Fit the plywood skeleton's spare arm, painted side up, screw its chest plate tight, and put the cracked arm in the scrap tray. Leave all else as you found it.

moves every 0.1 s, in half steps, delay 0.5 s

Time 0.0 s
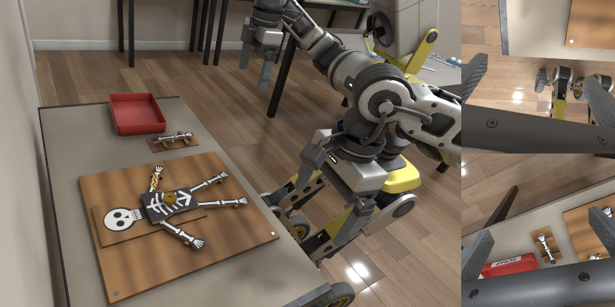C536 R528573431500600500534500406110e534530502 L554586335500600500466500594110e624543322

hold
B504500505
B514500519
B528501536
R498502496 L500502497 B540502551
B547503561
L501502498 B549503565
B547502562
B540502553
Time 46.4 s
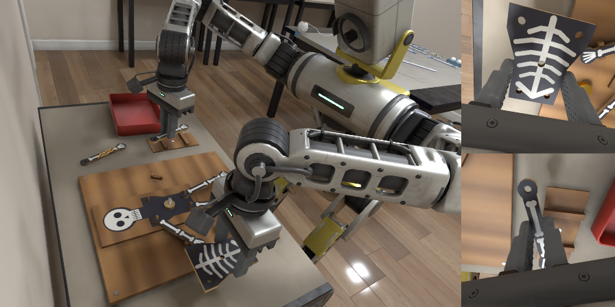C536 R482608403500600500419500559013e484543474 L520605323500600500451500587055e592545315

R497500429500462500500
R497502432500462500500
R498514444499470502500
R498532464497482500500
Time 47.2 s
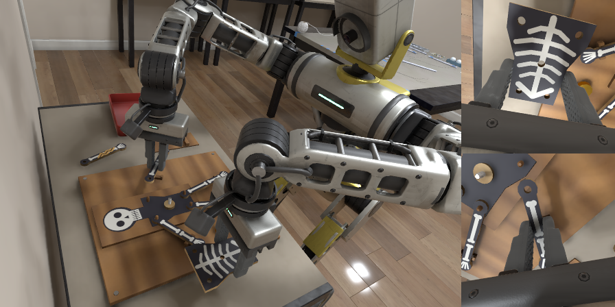C536 R481609373500600501400500508013e485547444 L521605323500600501451500587055e592545315

R500500500
R500504500
R500512500
R500518500
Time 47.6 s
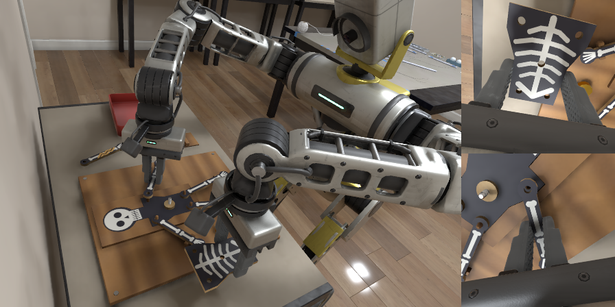C536 R481614371500600500400500504013e485549442 L520605323500600501451500587055e592545315

R501520498
R501514498
R498506499
hold
R500500500
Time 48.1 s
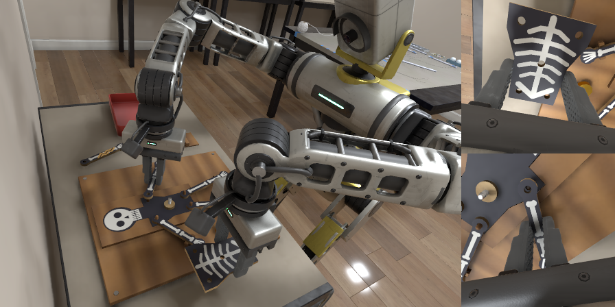C536 R480616371500600500400500504013e485550442 L520605323500600501451500587055e592545315

hold
R500500500499500502519
hold
R500500500500500500500
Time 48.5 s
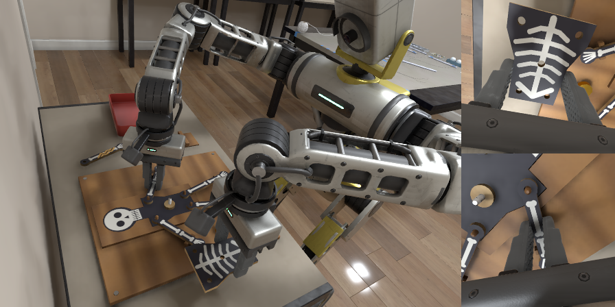C536 R480618370501600500400501504013e485551441 L520605323500600501451500587055e592545315

hold
R500484500
R500458500
R488446506500506500513
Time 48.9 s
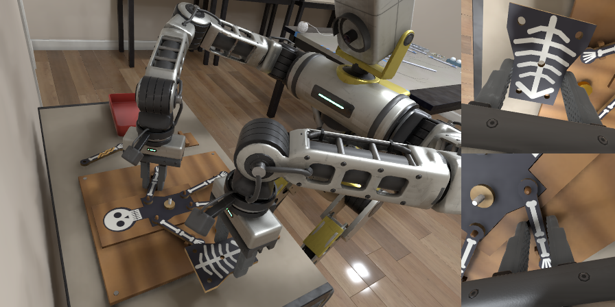C536 R481618370500600500400500504032e485551442 L520605323500600501451500587055e592545315

R470456518500514500500e503476517
R449474530500524500500 L491500513
R434494541500532500500 L475502536
R426506546500536500500 L458504559e452492530
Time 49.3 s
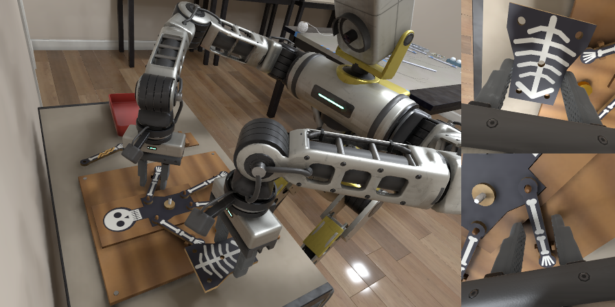C536 R480614370500600500400500504032e485550442 L520605323500600501451500587055e592545315

R422510548500538500500 L448504576
R423508546500538500500 L444502583
R423508546500536500500 L441504586
R427508544502534501500 L441504586e437504558
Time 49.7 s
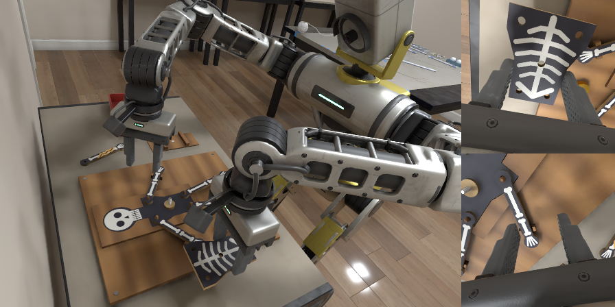C536 R471608376500600500402500521045e485547447 L518605327500600501451499587055e589545316

R434508541502532501500 L443504587e438500566
R453504528500524500500 L452512571499500502500e448510556
R479502512 L468528548
L483530524
